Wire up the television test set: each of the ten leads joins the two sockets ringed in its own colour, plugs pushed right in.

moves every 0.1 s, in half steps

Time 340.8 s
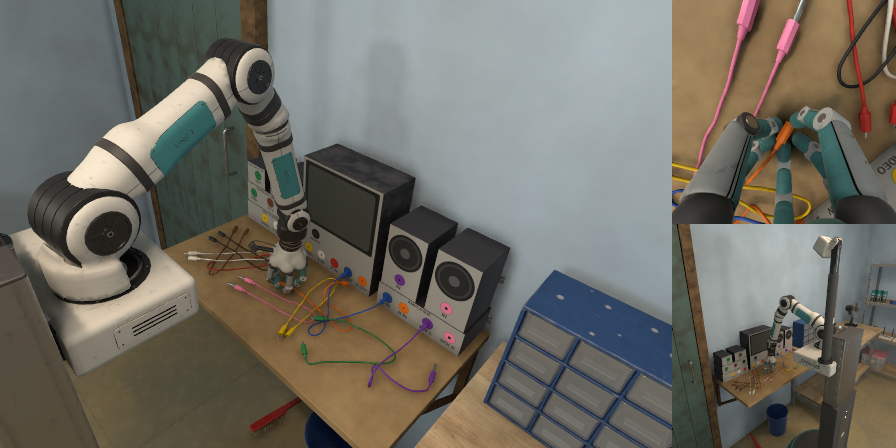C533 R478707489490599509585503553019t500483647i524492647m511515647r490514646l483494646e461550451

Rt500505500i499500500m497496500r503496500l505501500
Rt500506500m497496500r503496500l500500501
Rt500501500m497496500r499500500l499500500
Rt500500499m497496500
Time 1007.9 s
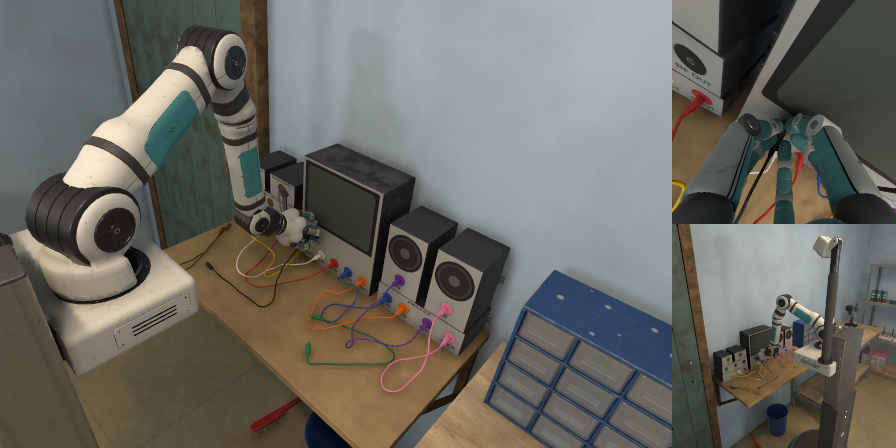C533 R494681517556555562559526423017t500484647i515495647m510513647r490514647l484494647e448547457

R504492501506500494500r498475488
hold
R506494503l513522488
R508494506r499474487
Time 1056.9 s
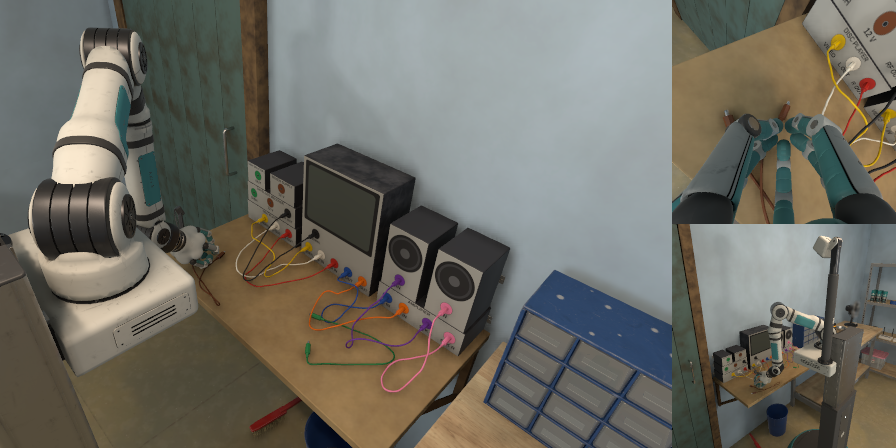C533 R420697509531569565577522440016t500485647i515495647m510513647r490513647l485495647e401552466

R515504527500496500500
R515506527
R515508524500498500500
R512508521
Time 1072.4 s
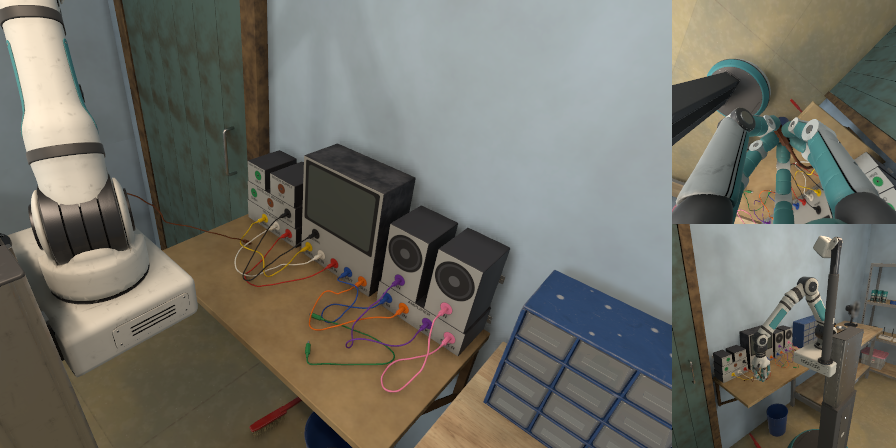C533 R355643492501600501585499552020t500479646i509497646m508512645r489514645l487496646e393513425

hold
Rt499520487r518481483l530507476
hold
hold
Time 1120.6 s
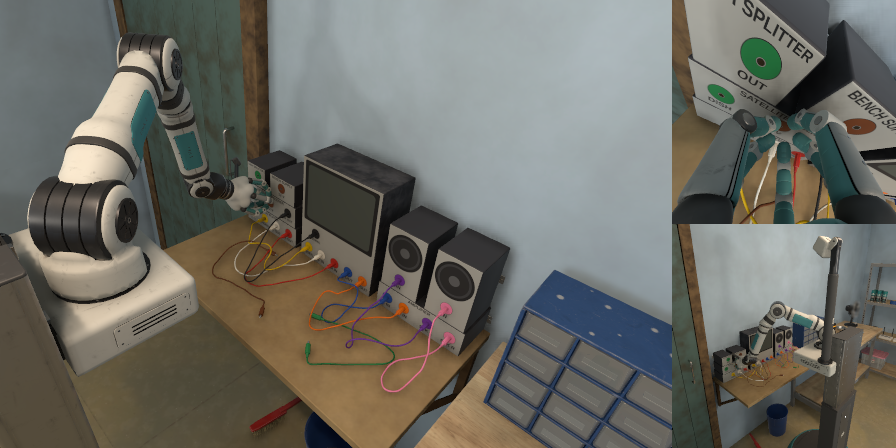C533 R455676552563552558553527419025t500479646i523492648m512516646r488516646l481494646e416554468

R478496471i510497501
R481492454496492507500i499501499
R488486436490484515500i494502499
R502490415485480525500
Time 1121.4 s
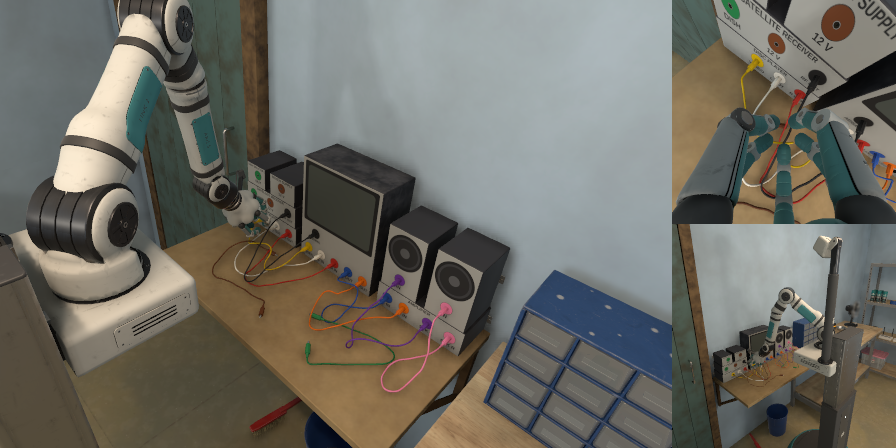C533 R455677518531578554558529424029t500478646i522493647m513518647r487518646l479493646e427532453

R528514393475500529500
R529516394474502525500
R529518394471502522500
R529518394470502518500
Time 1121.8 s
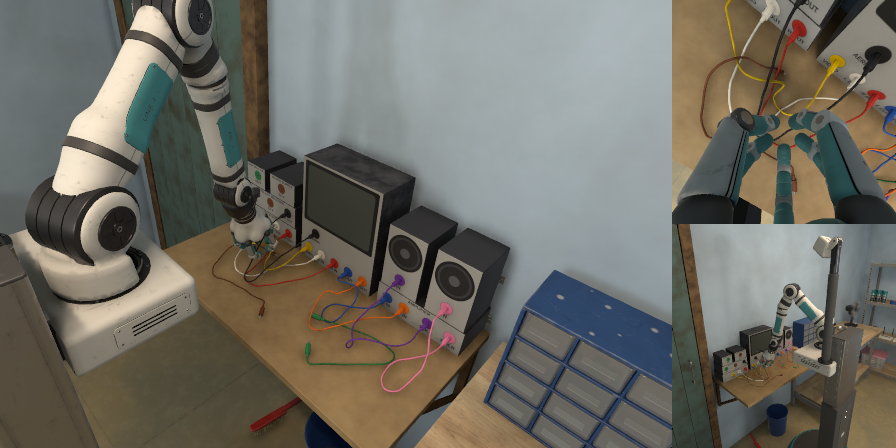C533 R461681495516592536552523418029t500478646i521493647m513518647r487518646l479493646e438527444

R529518400469502514500
R520514425476500509500
R511510451483500505500
R506508461486500503500
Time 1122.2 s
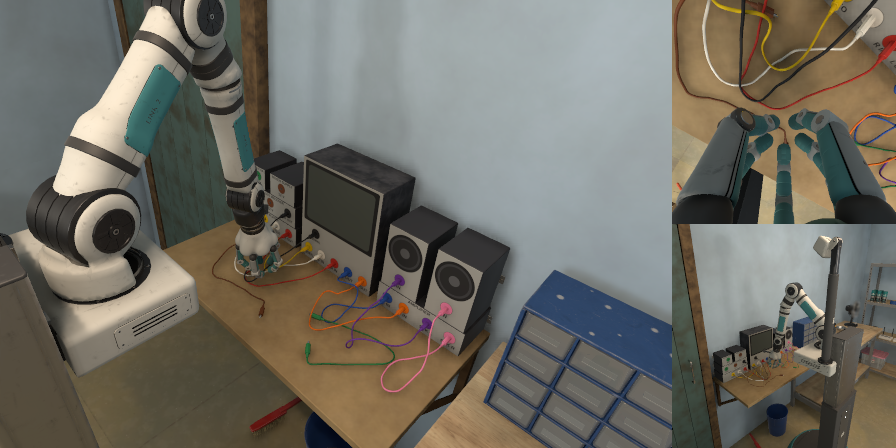C533 R464685480510597520551512415029t500478646i521493647m513518647r487518646l479493646e444526441

R509508461486500503500
R511508462486500503500
R511510454483498502500
R510520429474498505500
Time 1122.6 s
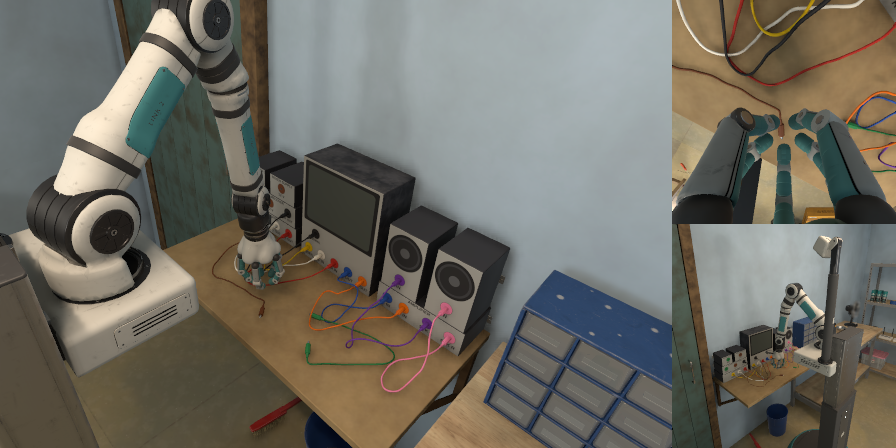C533 R466688469508599507551502414029t500478646i521493647m513518647r487518646l479493646e446527440

R506530414467498509500
R499532424472496511500
R493526443479496509500
R491516467487496507500
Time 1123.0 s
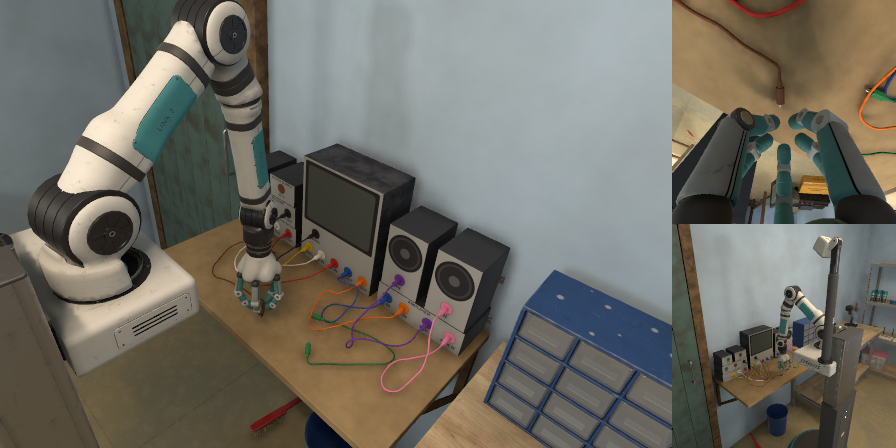C533 R466694454500599488554490416029t500478646i521493647m513518647r487518646l479493646e452532442

R493508484494498503500
hold
hold
hold
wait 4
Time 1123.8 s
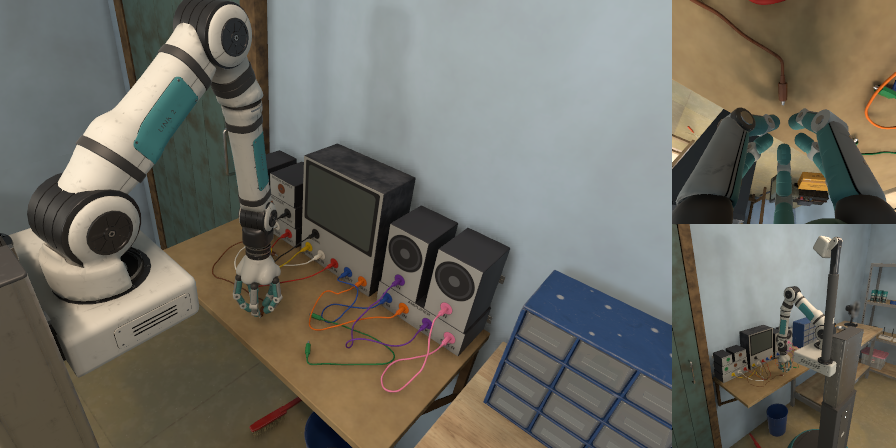C533 R465695453500599487554489417029t500478646i521493647m513518647r487518646l479493646e453534443

R500500506
R500502514499500501500
R500506517
R501508518500502500500
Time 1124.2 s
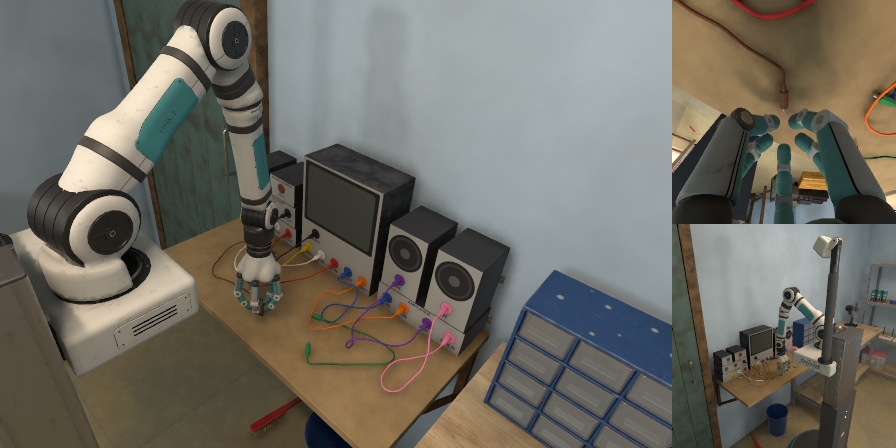C533 R465696457499599486554488417029t500478646i521493647m513518647r487518646l479493646e452535445

R501510518
R501514518500502500500
R500518517
R500518514
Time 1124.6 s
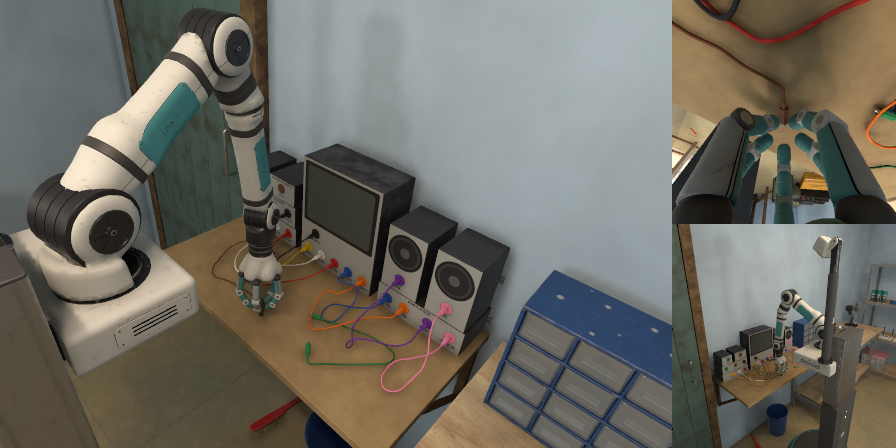C533 R465700461499599485553488416029t500478646i521493647m513518647r487518646l479493646e452539448

R500520508
R501522504
R500522500
R500518497
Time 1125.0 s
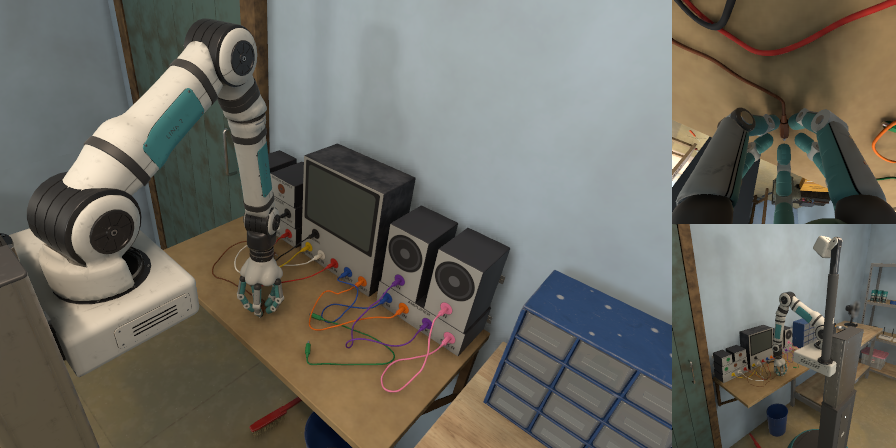C533 R465705463499599485553488416029t500478646i521493647m513518647r487518646l479493646e454543451

R500516497
R501512499
R500506497
Rt500499501r501499500
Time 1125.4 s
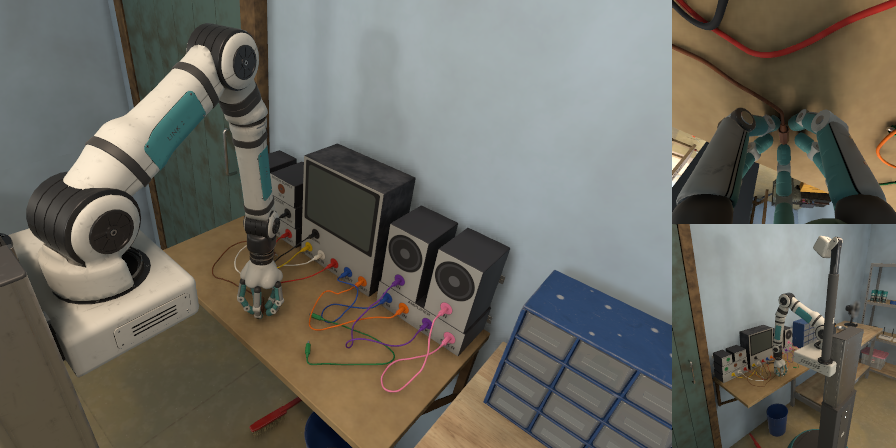C533 R465707463499599486553488416028t500479646i521494646m513518647r486519647l479493646e454545452

Rt500502501i497500500m498497500r502497500l503501500
Rt500503501i496501500m497496500r503496500l504501500
Rt500504501i496501500r503496500l504501500
Rt500499500i500499500m497496500r501499499l504501500
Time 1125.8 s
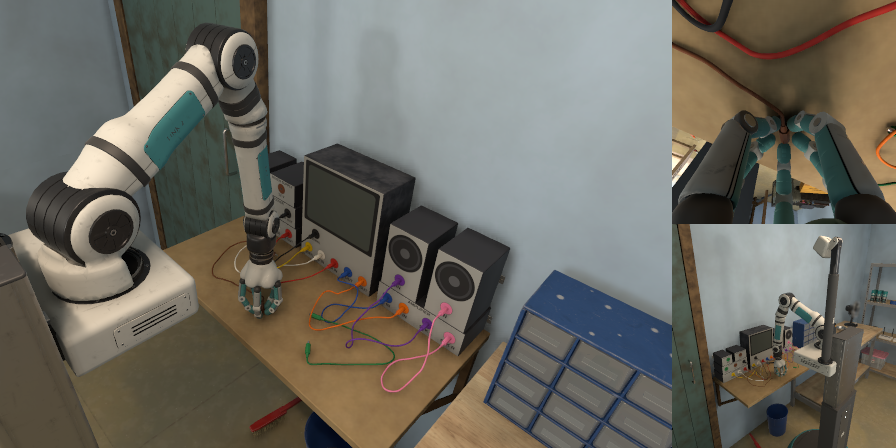C533 R465706463499599486553489416024t500481647i519495647m511514647r487518648l482494646e454545452

Rm497496500l504501500
Rm497496500l504501500
Rm497495499l505502500
Rm499499499l505502500
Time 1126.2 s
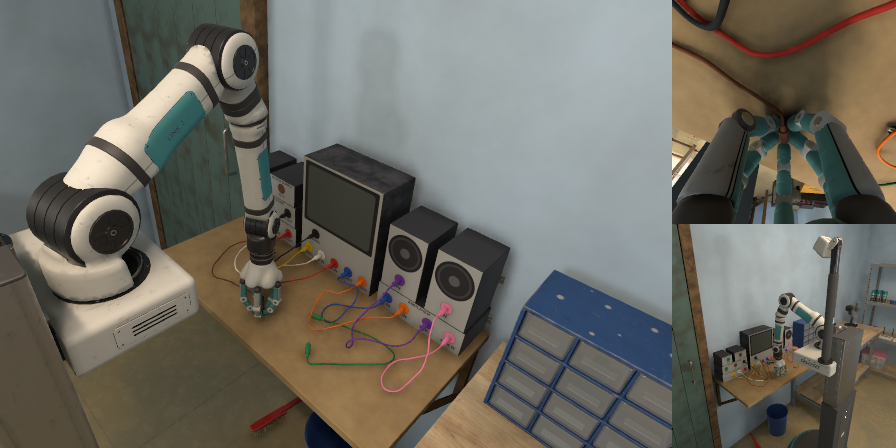C533 R465707463499599486553489416022t500480646i519494646m508511647r487518647l487496647e454545452

Rl505502500
Rt500503499i495502498m496495497r504495498l505502497
Rt500511495i485505491m489485489r510486491l515505489
Rt500518490i475508484m483477481r516478484l524508481
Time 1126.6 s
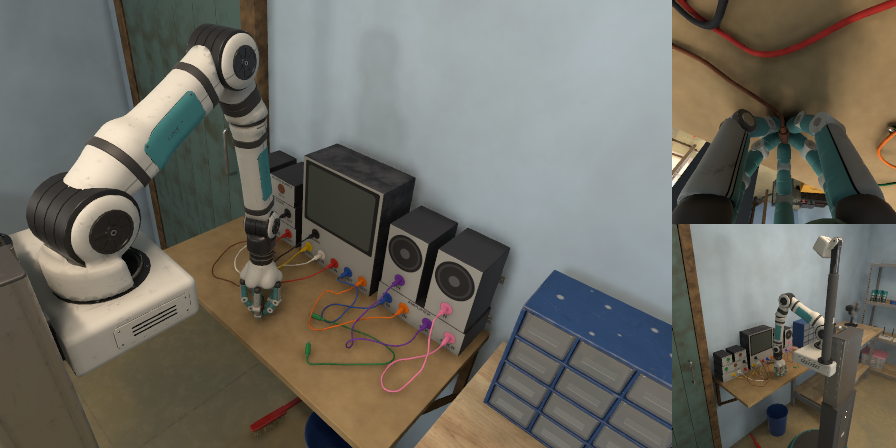C533 R465707463499599486553489416017t500482645i516496645m508509646r489515646l489496646e454545452

Rt500519488i474508482m482476478r518476480l526509478
Rt500515490i477506485m481478479r516479483l525511480
Ri477505485m481479480r515481484l524512480
Rl523512481
Ri477504485
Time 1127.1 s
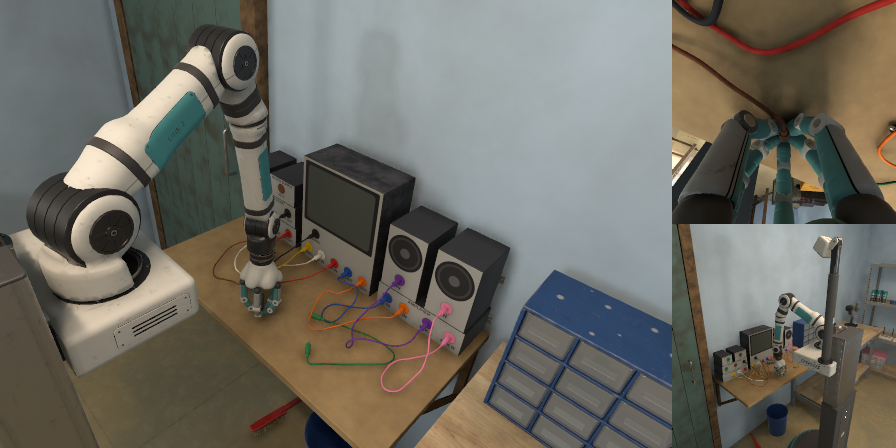C533 R465707462499599485553488416014t500484644i515497644m508508645r490513645l490495645e454545452

R500500500
R497492500
R487474498506502500500m480479480l523513481
R476452495511502500500i477503485m480479478r511487489l524514480
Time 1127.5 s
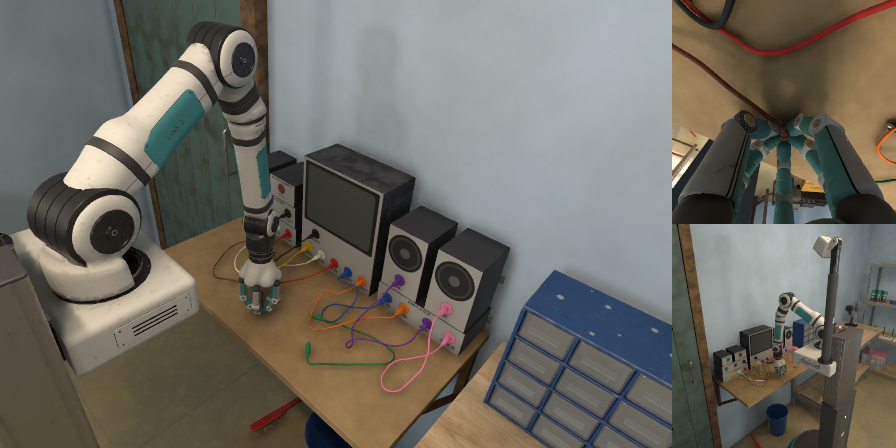C533 R464705463499599487553489416011t500485644i515497644m508508646r492510642l490495645e453543451

R468428498516506499500
R459414503520512498500
R455410510516518499500
R454412519507524499500
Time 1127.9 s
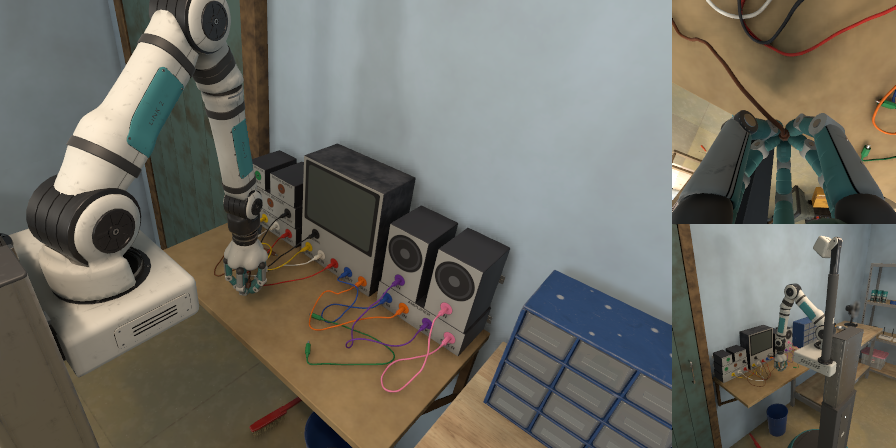C533 R455687464500600499545499411011t500485644i515497644m508508646r492510642l490495645e443526441

R456414529501528499500i476502485m480479479r511488490
R455416534500530500500
R458418537499530501500
R461418540499530501500
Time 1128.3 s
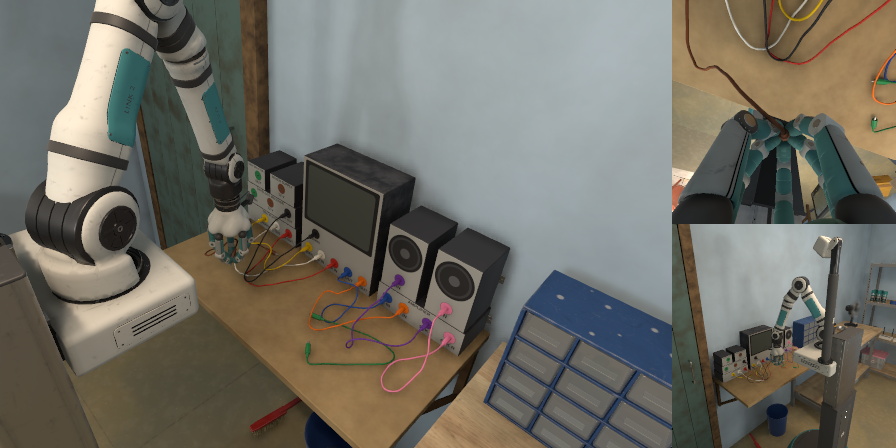C533 R446668472501600500524499403011t500485644i514497644m508508646r492511643l490495645e430514430

R464418546501530501500i476501485m479479478r511488491l524515479
R467416549501528501500
R471416550499526501500
R475416555500524500500
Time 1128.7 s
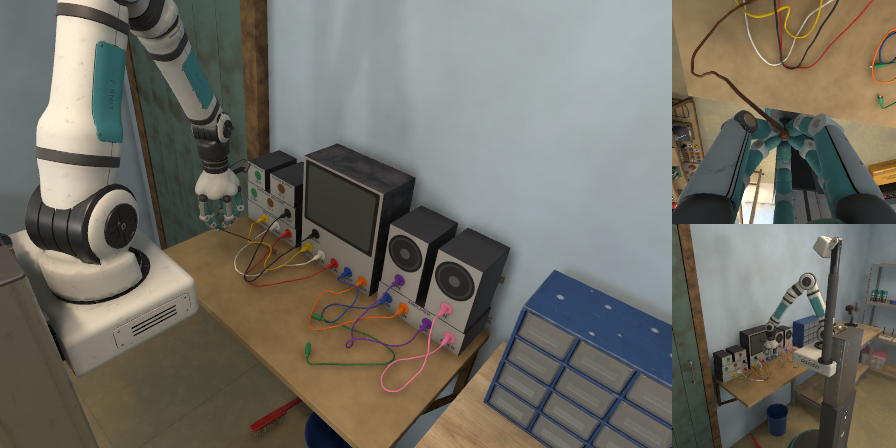C533 R438650483500600499502499400011t500485644i514497644m508509646r492511643l490496645e423509420

R480416558501520501500t501514491i476500485r511489491
R491436542500512503500
R498470518500504503500
hold
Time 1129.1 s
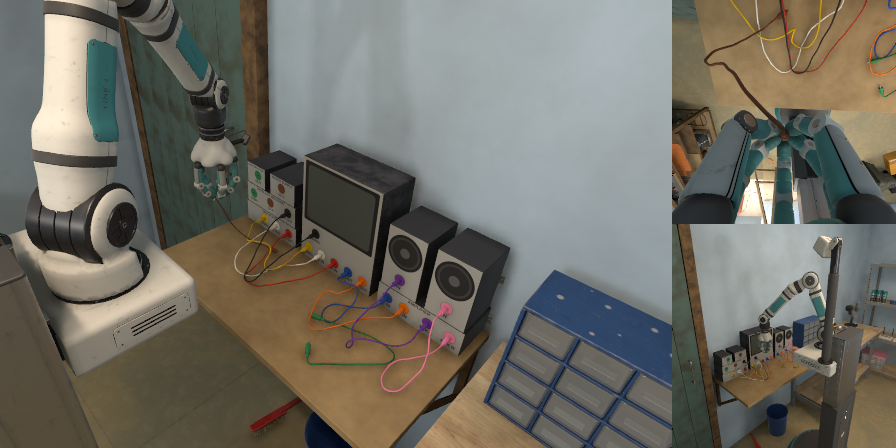C533 R435637493499600500492500400011t500485644i514497644m508509646r492511643l490496645e421507417

Rt501514491i476499484l524515478
hold
hold
Rt501514491m479478477r510490492
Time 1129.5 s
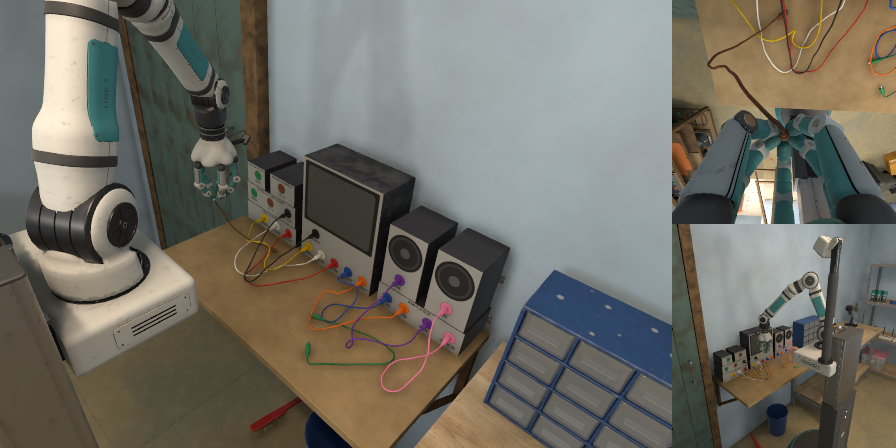C533 R435637493499600500493500400011t500485644i514496644m508509646r492511643l490496645e421507417

hold
R500498494
Rt501514491i476498484l524516478
hold
hold
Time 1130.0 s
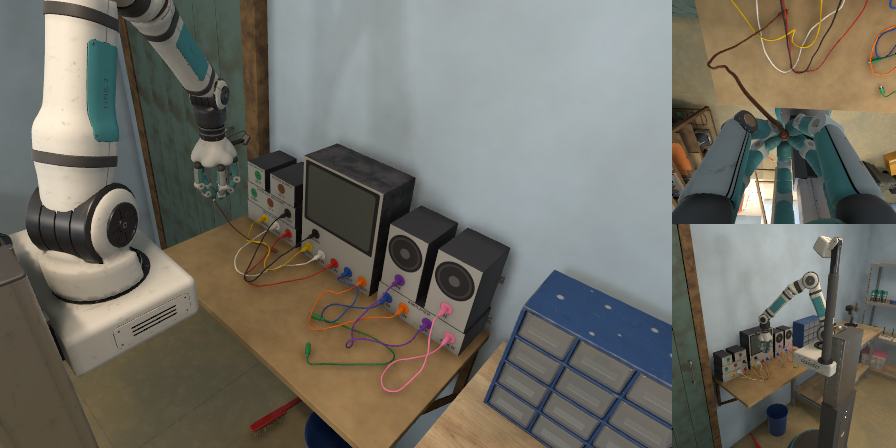C533 R435637492499600500493500400011t500485644i514496644m508508646r492511643l490496645e421507417

R500482508501502501500
R501480510
R500490503t501514491i476497484m478478476r510491493
hold
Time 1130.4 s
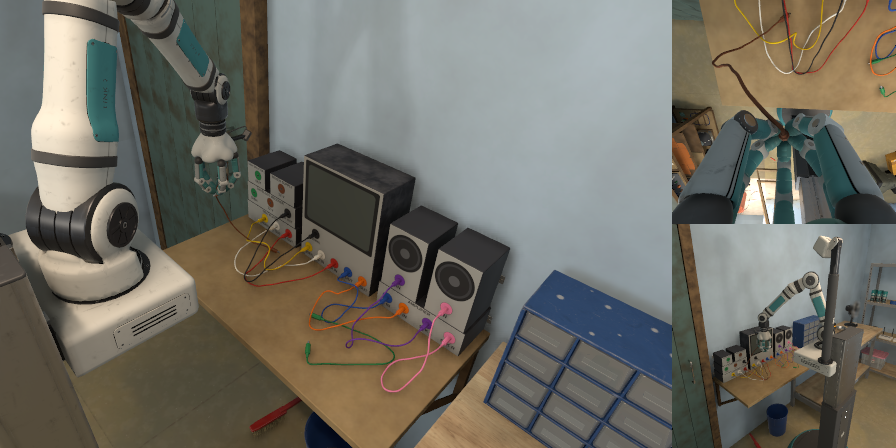C533 R435635494498600500492500400011t500485644i514496644m508508646r492511643l490496645e421507417

hold
hold
Rt501514491r509491493l525516478
Rt501514492
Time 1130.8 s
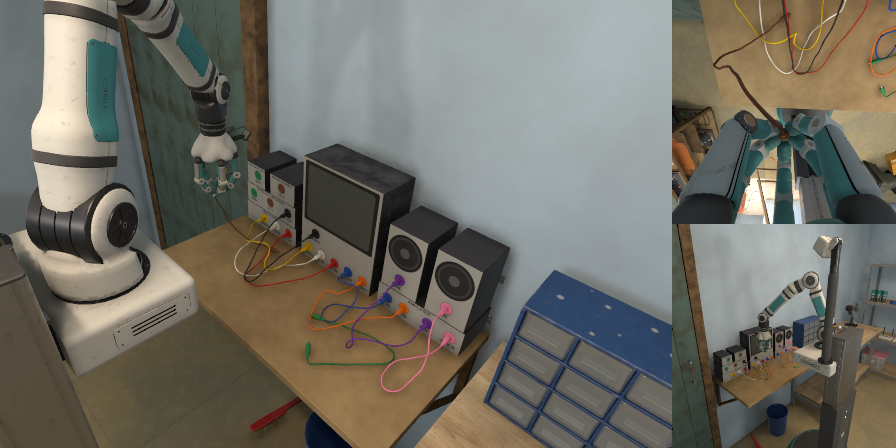C533 R435635494498600500492500400011t500485644i514496644m508508646r493511643l490496645e421507417

R501490501501502501500t501514492
R501464518t501514492i475497485m477478476r509491494
R501466518t501514491l525516477
R500486506500500503500t501514491
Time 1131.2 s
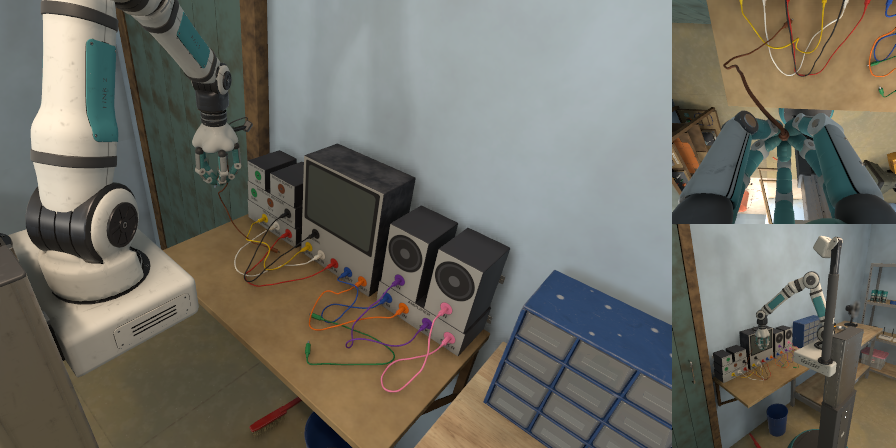C533 R435630497498600501491500400011t500485644i514496644m508509646r493511644l490496645e420507416

Rt501514491i475497484m477478475l526516476
R501498496500500500500t501514491
Rt502514491
Rt502514491
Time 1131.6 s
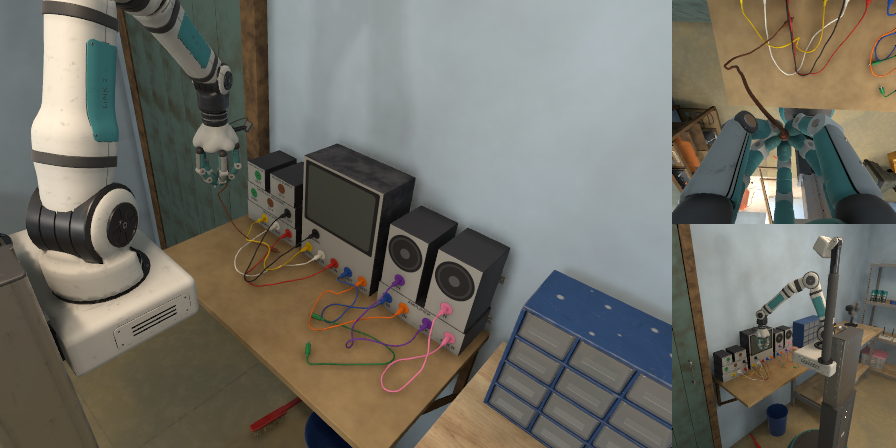C533 R435630497497600500491500400011t500485644i514496644m508509646r493511644l490496645e421507416

Rt502514491r508492494
R500498497t502514491
R501494499t502514491
R501490501t502514491
R505474509500492497500t502514491i475496484
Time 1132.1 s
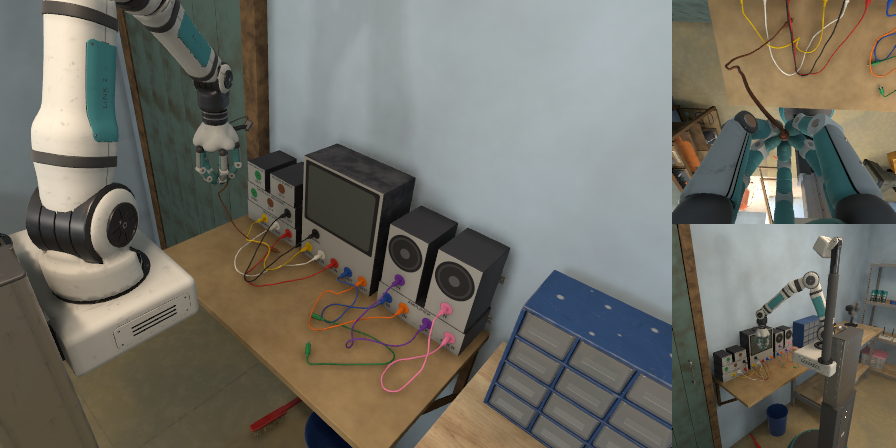C533 R435629498497600500491500400011t500485644i514496644m508509646r493511644l490496645e421507416

R508456517500482494500t502514491
R511444523501470496500t502514491
R515438527501458496500t502514491m476477474
R518436527503450497500t502514491
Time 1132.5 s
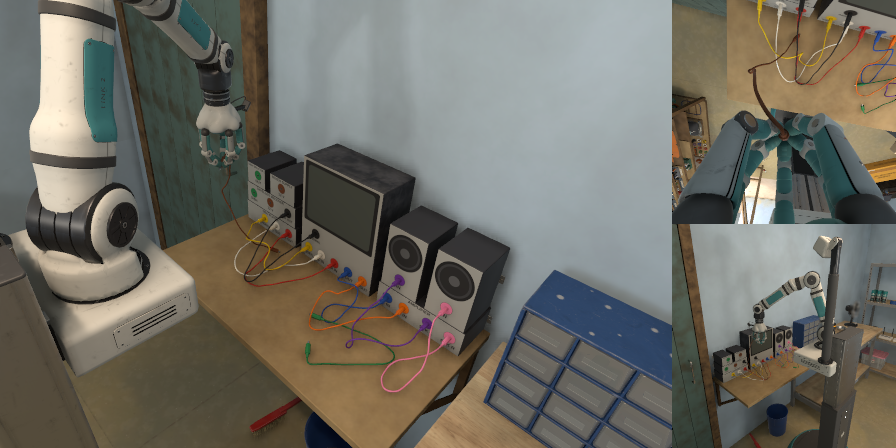C533 R438618503501600501513501401011t500485644i514495644m508509646r493511644l490496645e420506415

R521436527504448499500t502514491r507492495
R521440524504458499500t502514491l526515476
R519448520503472497500t502514491
R518456516503484497500t502514491
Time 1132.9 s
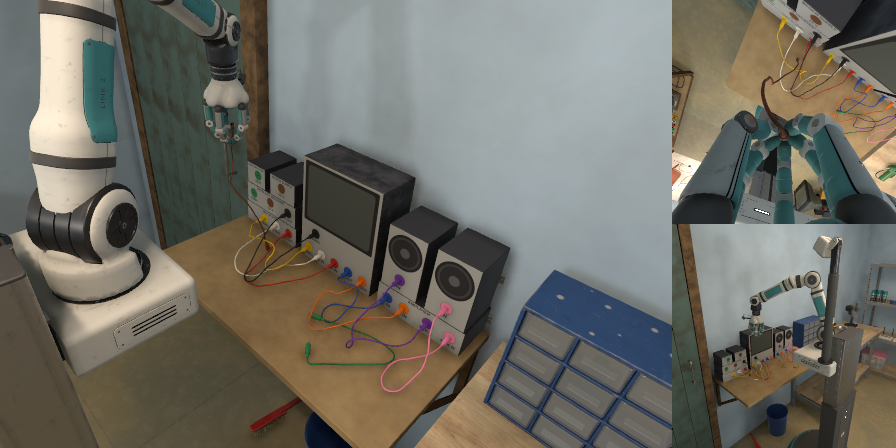C533 R442605509501600504543503410011t500485644i514495644m508508646r492511644l490496645e421506414

R517460514504492499500t502514491
R515460513504498499500t502514491
R515458510504500499500t502514491
R514458509506500500500t502514491
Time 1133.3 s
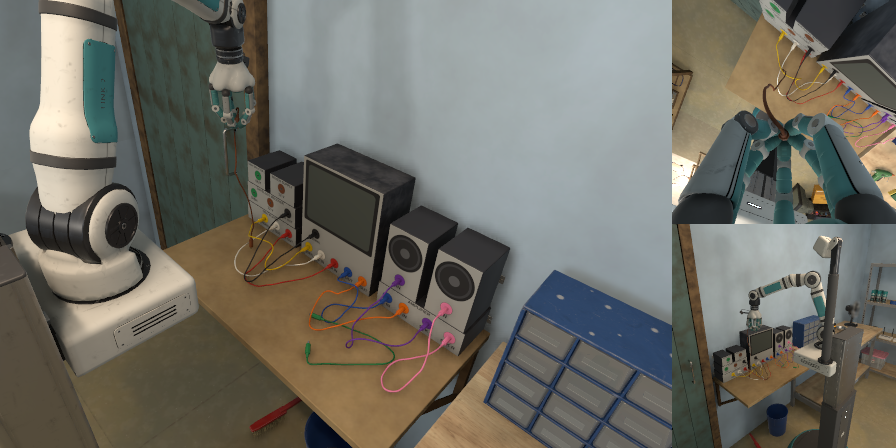C533 R446597513502600506547505412011t500485644i514495644m508508646r492511644l490496645e421506413

R514458509507500499500t502514491
R513458507506502497500t502514491
R510456504506502497500t502514491
R508456503507500499500t502514491i475496484
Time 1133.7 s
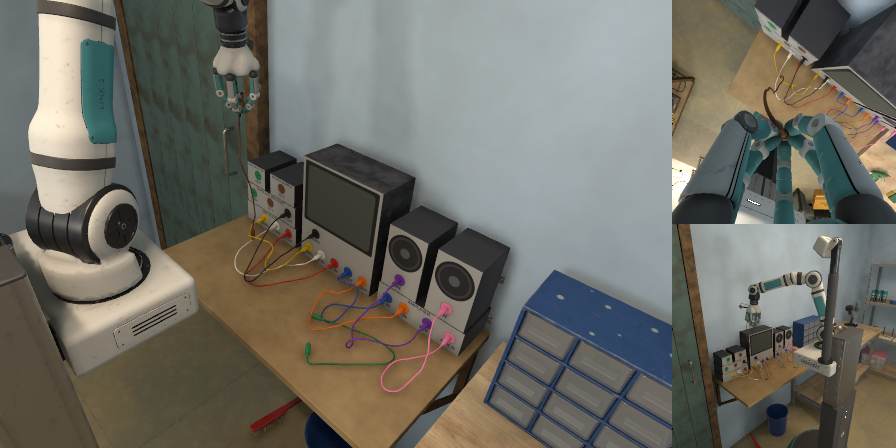C533 R448588516504599511546508412011t500485644i514495644m508508646r492511644l490496645e421506412

R507454504507500499500t502514491
R506456503507500499500t502514491
R504456501509500497500t502514491
R504462499t502514491
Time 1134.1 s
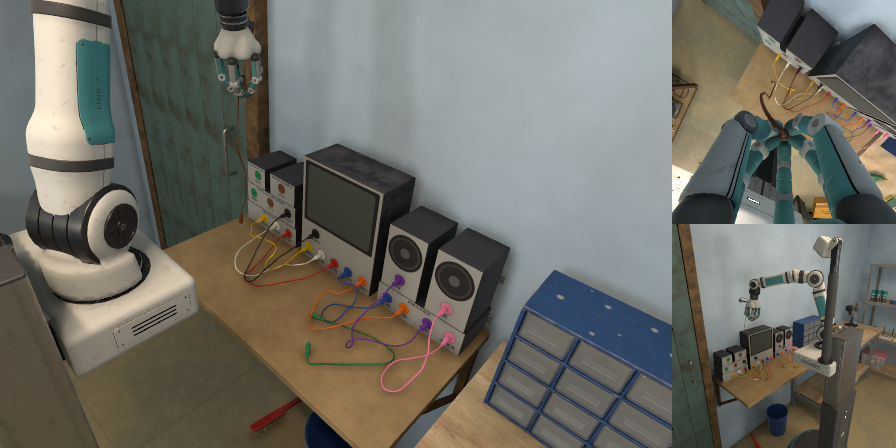C533 R450578517505599516546512412011t500485644i514495644m508508646r492511644l490496645e421505409

R503468497504500499500t502514491m476477473l527515475
R501478499504500499500t502514491
R500488497t502514491i475495484
R500494497t502514491
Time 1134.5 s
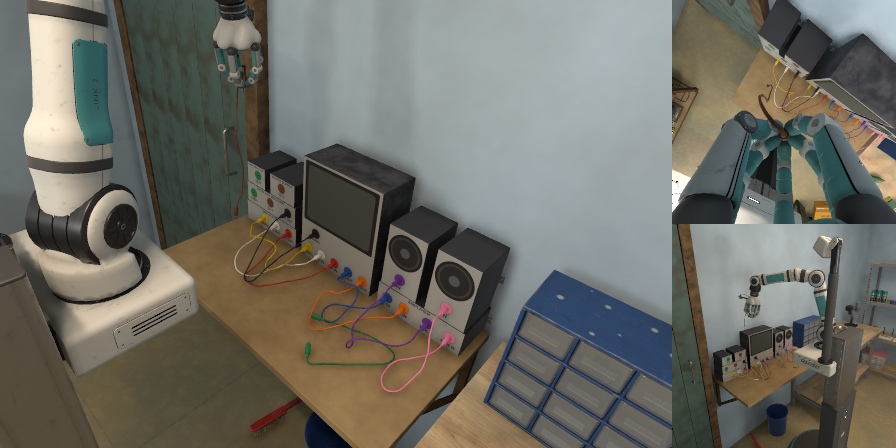C533 R450573518506598519547514413011t500485644i514495644m508508646r492511644l490496645e420504407

Rt502514491
Rt502514491
Rt502514491
Rt502514491
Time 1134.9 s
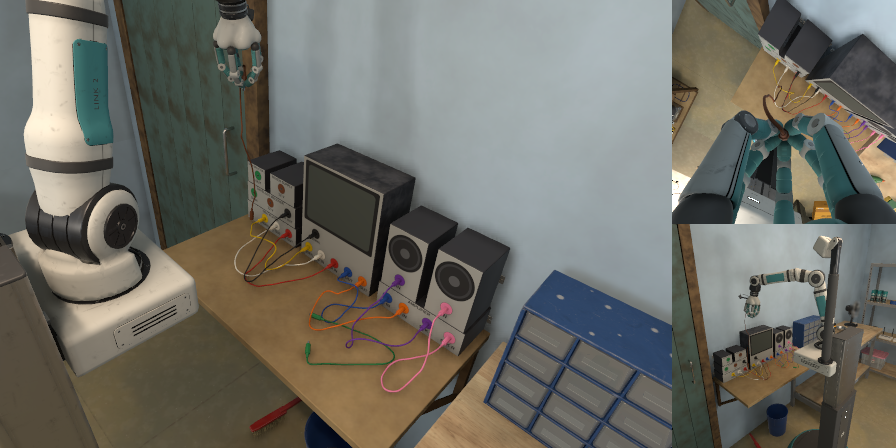C533 R450573518506598519547514413011t500485644i514495644m508508646r493511644l490496645e420505408

Rt503514491r506492495
Rt503514491
Rt503514491
Rt503514491m475477472
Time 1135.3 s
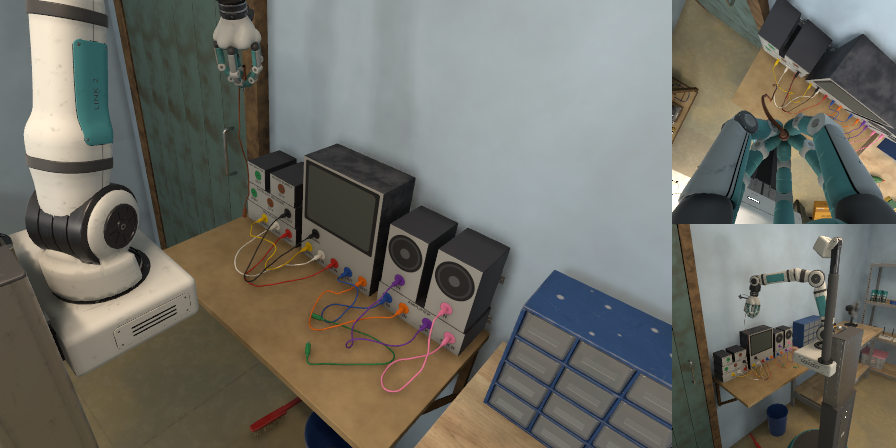C533 R450573518506598519547514413011t500485644i514495644m508508646r492511644l490496645e420505408

Rt503514491
Rt503514491
Rt503514491
Rt503514491
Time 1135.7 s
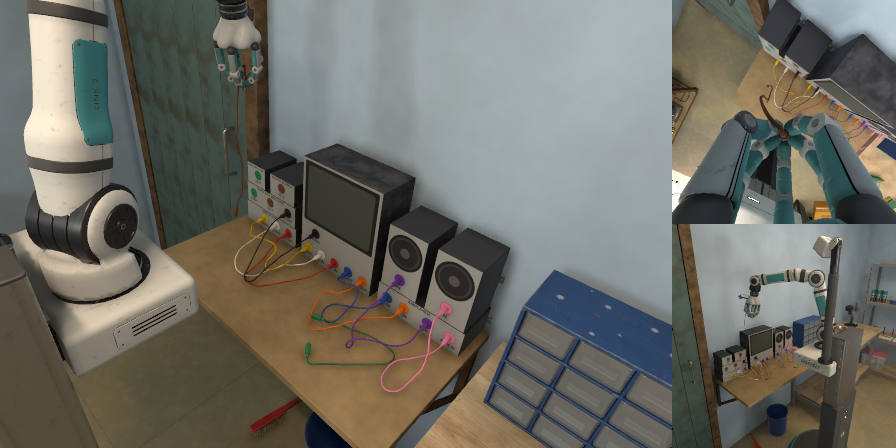C533 R450573518506598519547514413011t500485644i514495644m507508646r492511644l490496645e420505408

Rt503514491
Rt503514491
Rt503514491
Rt503514491
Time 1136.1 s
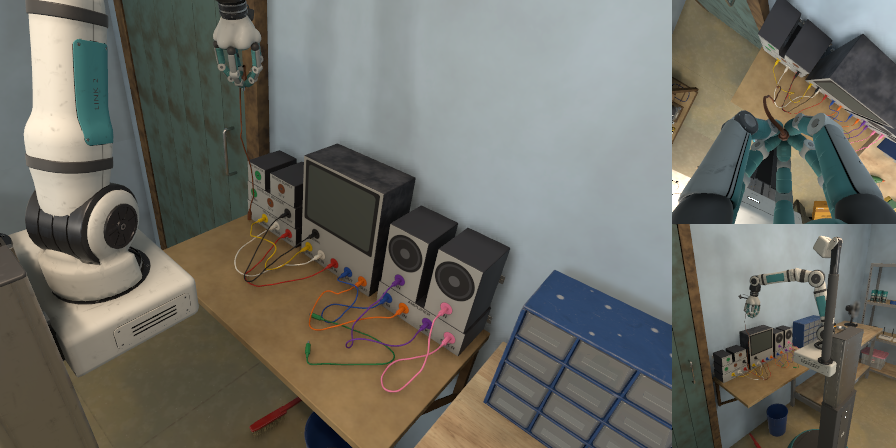C533 R450573518506598519547514413011t500485644i514495644m507508646r492511644l490496645e420505408

Rt503514491
Rt503514491
Rt503514491
Rt503514491
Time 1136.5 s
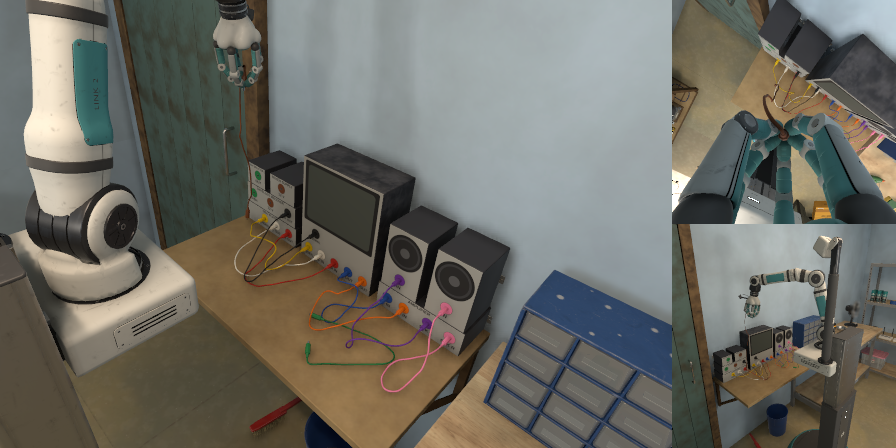C533 R450573518506598519547514413011t500485644i514495644m507508646r492511644l490496645e420505408

Rt503514491
Rt503514491
Rt503514491l528515474
Rt503514491
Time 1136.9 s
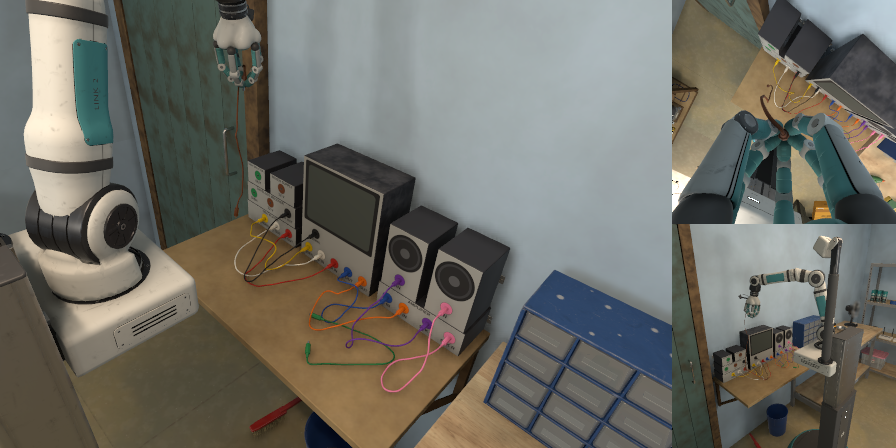C533 R450573518506598519547514413011t500485644i514495644m507508646r492511644l490496645e420505408

Rt503514491i474494484
Rt503514491
R499498499t503514491
R499500504t503515491
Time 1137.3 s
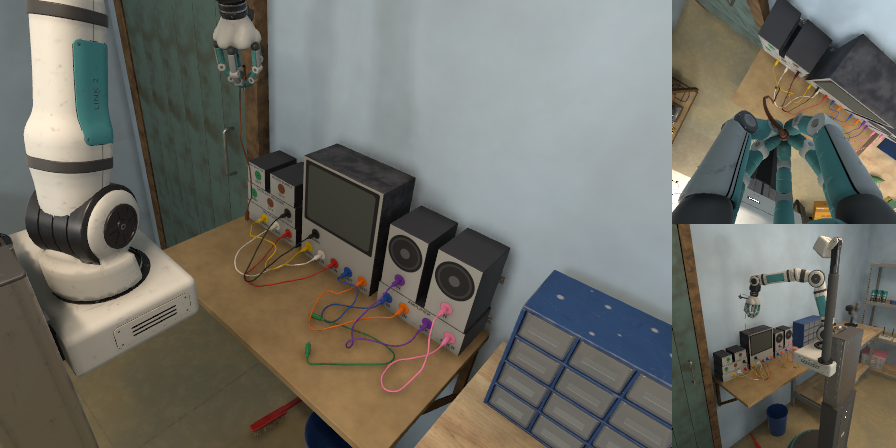C533 R450573518506598519547514413011t500484644i514495644m507508646r492511644l490496645e420505408

R495508515t503515491
R492514527500498503500t503515491
R492522538499498501500t503515491
R495530544499500501500t503515491
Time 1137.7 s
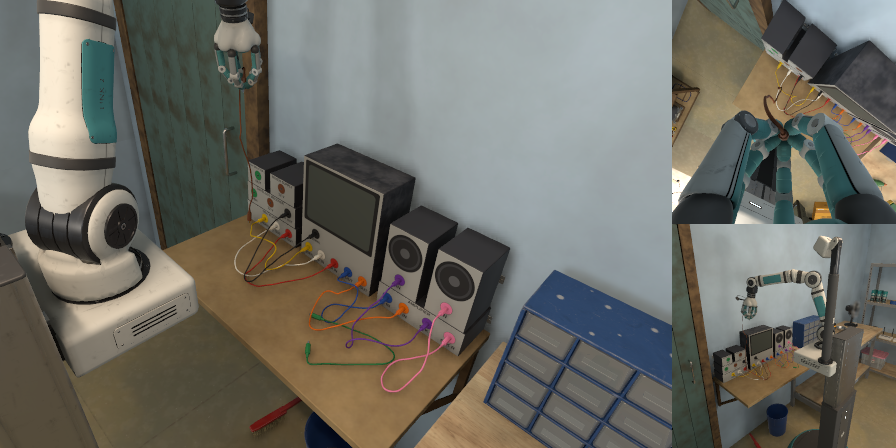C533 R449577524505598518547514413011t500484644i514495644m507508646r492511644l490496645e421506414

R499534542499502501500t503515491
R503538538496500501500t503515491
R505542534496500501500t503515491m475477472
R506546530497500500500t503515490m475477471
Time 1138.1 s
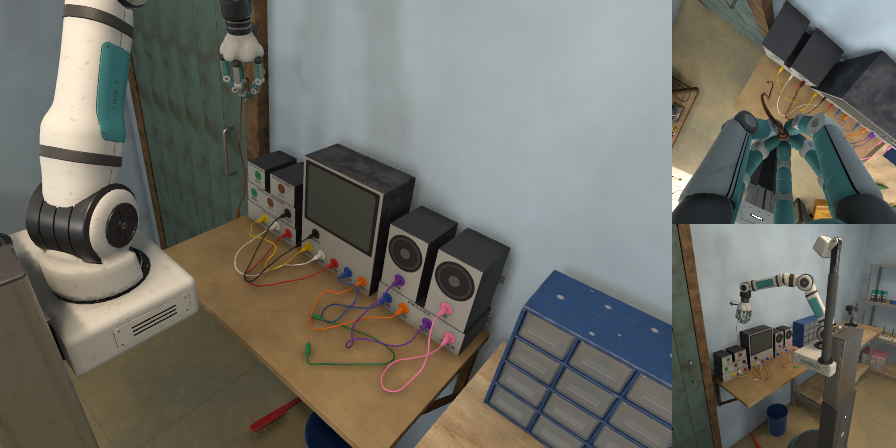C533 R449586534504599515547511412011t500484644i514495644m507508646r492511644l490496645e424511426

R508548526497500500500t503515490
R508552520496500501500t503515490
R507554513496500501500t503515491
R504552507496500501500t503515491
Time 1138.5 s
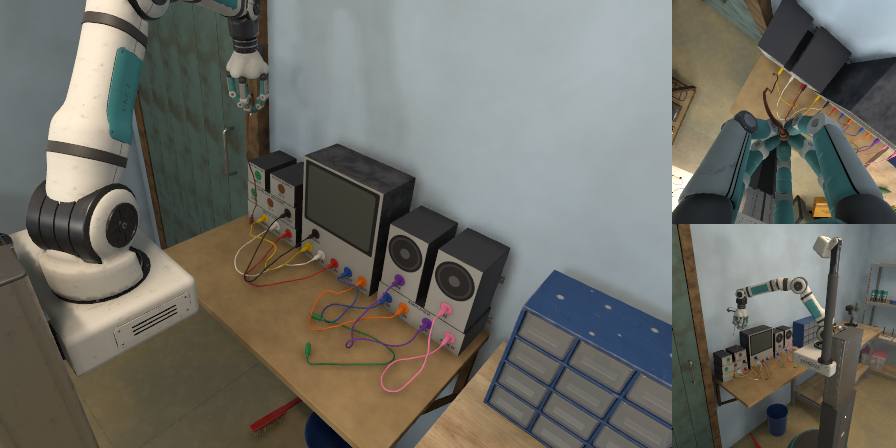C533 R450598539503599511547508412011t500484644i514495644m507508645r492511644l490496645e426516434

R501544501496500501500t503515490l528515473
R500536497496500501500t503515490
R499522496t503515490
R499510496t503515491
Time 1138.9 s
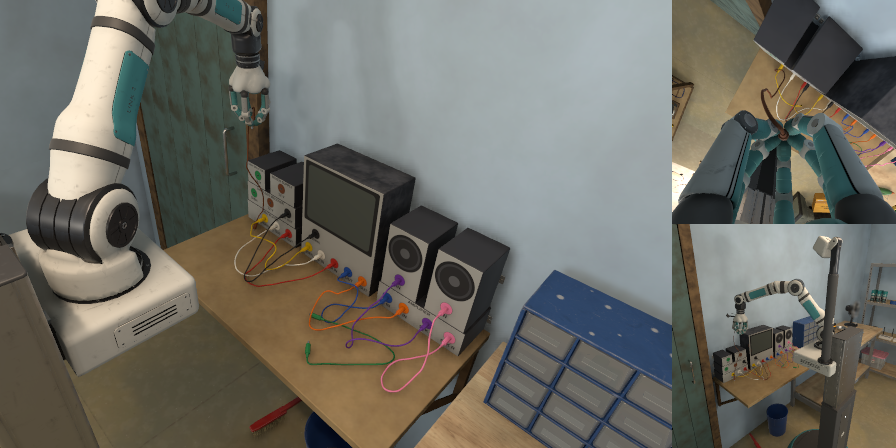C533 R450606540502600508546506412011t500484644i514495644m507508645r492511644l490496645e427519438

R500502494t503515491
Rt503515491
Rt503515491
R500498497t503515491
